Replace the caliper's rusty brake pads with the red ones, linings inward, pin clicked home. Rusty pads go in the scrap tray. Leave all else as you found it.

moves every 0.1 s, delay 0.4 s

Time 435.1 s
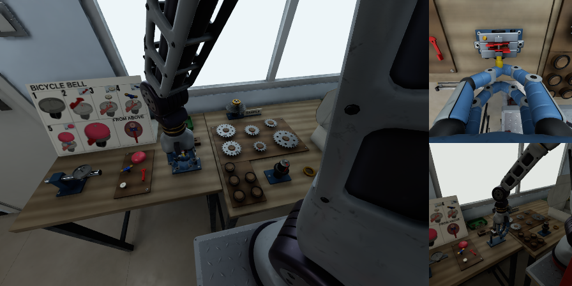C547 R475603321501600499598499522000t517498644i518506646m482504646r482496646e522471277

Rt501488502i500511501m500511501r500489501
R499500502i500510502m500510501
R499500505t500495501
R499500508r500497500
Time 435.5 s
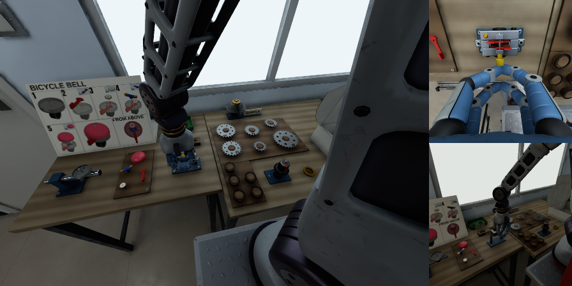C547 R475603319500600500598500522000t518496645i518506646m482505646r482495646e523471276

R498500509
R498500507
hold
hold
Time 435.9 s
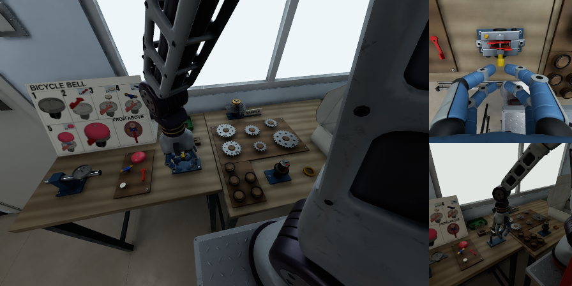C547 R475602320500600500598500522015t519484647i518515647m482515647r482485647e523471276

Rt500502500i500498500m500498500r500501500
Rt500505500i500495500m500495500r500504500
Rt500505500
Rt500505500i500494500m500495500r500504500
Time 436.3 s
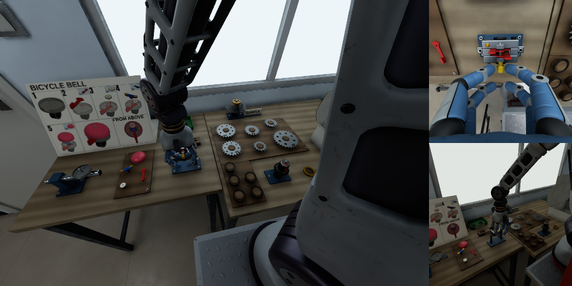C547 R474602323500600500598500522016t518484647i518516647m482516647r482484646e522471278

Rt500500499i500500499m500495500r500505500
Rt500500499i500500499m500495500
Rm500495500r500505500
Rm500496500r500505500
Rm500497500r500505500
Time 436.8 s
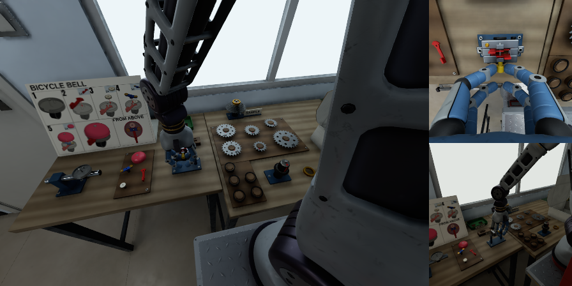C547 R475602323500600500598500522010t518488647i518513647m482511647r482487646e522471278

Rt500507498i500489496m500490495r500509496
Rt500514494i500478490m500480488r500519489
Rt500520490i500471484m500472481r500527482
Rm500473483r500526483
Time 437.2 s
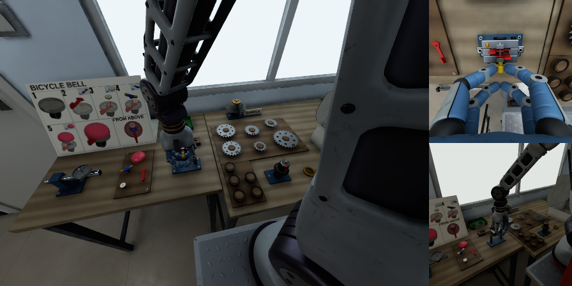C547 R475602323500600500598500522011t518487646i518514647m482507647r482492647e522471278

R500500499t500519490i500472485m500473483r500526484
R501500498
hold
R500500498
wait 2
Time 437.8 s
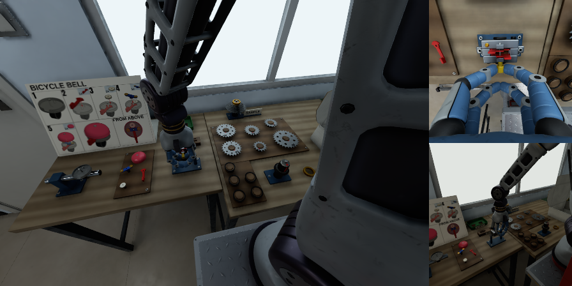C547 R475603323500600500598500522006t518489646i518512646m482504646r482495646e522471278

R500500500
hold
hold
hold
R500500500
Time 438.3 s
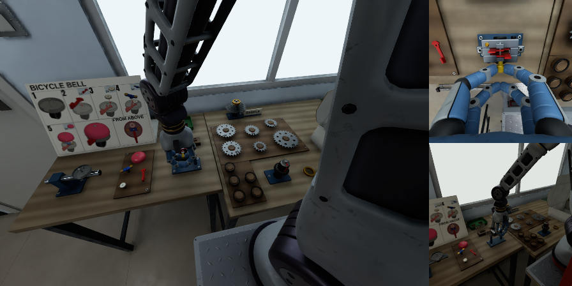C547 R475603322500600500598500522006t519489646i518512646m482504646r482495646e522471278

hold
Rm500474483r500525484
Rm500475483r500524484
Rt500518491i500473486m500476485r500523485
Rt500509496i500486494m500490494r500510494
Rt500499500i500499500m500503500r500497500
Ri500501500m500504501r500496501
Rm500504501
Rt500500499i500500499m500503500r500497500
Rt500499500i500501500m500503500r500498500
Rt500495500i500505500m500506500r500495500
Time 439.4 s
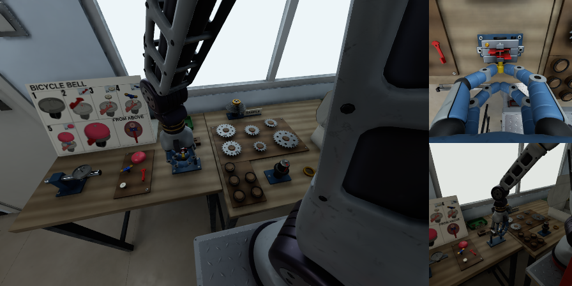C547 R475603323500600500598500522008t518488646i518512646m482505645r482493645e522471278

Rt500493501i500506500m500509501r500492501
Rm500509501
Rt500499500i500501500m500505500
R500495499t500497500i500503500m500505500r500495500
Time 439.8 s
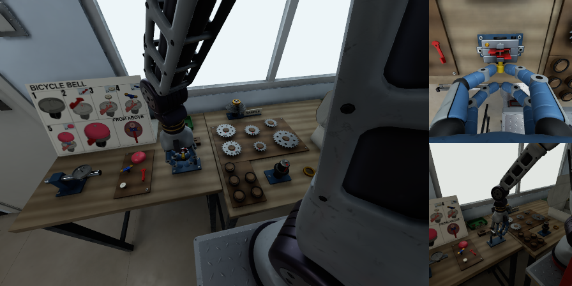C547 R475603323500600500598500522012t518486646i518514646m482510646r482489646e522471278

R501488497t500494500i500506500m500507500r500493500
R501480496t500490500i500509500m500510500r500490500
R501475497t500494500i500507500
R501468498m500504500r500496500
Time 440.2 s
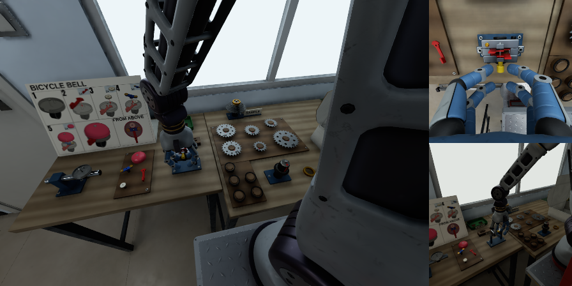C547 R475602323500600500598500522022t518481646i518519646m482518646r482482646e522471278

R501462498
R501465498
R500474498
R500485499
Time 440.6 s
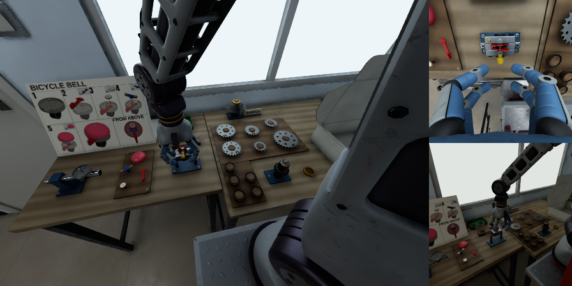C547 R475595321500600500598500522038t518472646i518527646m482527646r482473647e527470273

hold
hold
hold
hold
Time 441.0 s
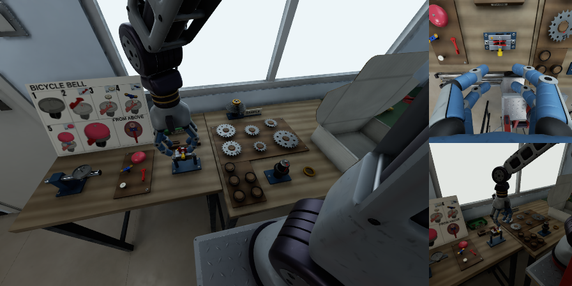C547 R475581321500600500598500522040t518472646i518528646m482528646r482472647e534468267

hold
hold
hold
hold
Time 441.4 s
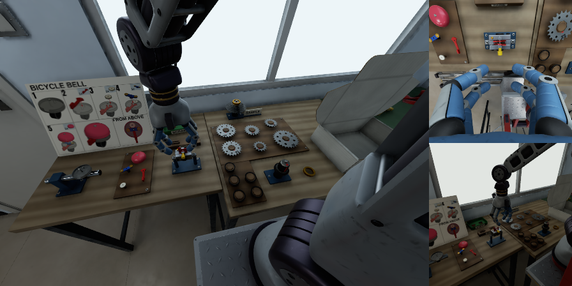C547 R475580321500600500598500522040t518472646i518528646m482528646r482472647e534468266

hold
hold
hold
hold
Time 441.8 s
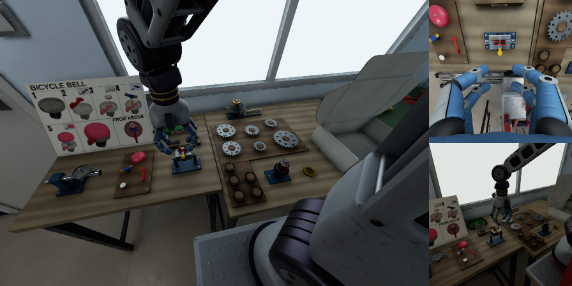C547 R475580321500600500598500522040t518472646i518528646m482528646r482472647e534468266

done
